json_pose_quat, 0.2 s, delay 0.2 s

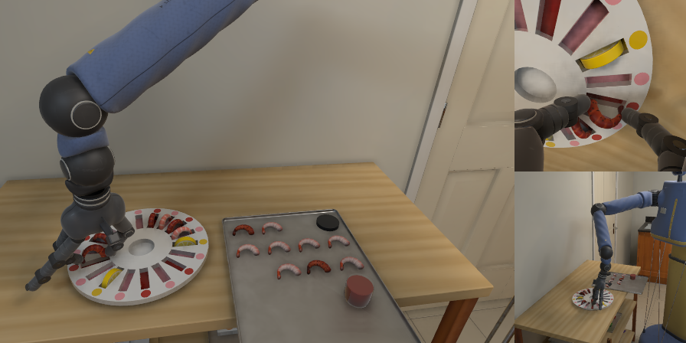R 871 33 46, 28 -11 -95, 38 92 1, 83, tips 0 -24 176, 15 125 157, -15 38 179. Base. Camera 343 381 567, 37 -79 -49, -89 -45 3
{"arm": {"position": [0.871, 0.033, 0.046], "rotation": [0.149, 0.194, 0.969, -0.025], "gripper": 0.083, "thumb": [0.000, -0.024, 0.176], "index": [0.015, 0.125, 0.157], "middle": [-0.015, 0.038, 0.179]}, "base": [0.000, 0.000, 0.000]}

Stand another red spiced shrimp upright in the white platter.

{"arm": {"position": [0.872, 0.033, 0.043], "rotation": [0.151, 0.194, 0.969, -0.019], "gripper": 0.068, "thumb": [0.000, -0.017, 0.174], "index": [0.015, 0.127, 0.156], "middle": [-0.015, 0.030, 0.178]}}
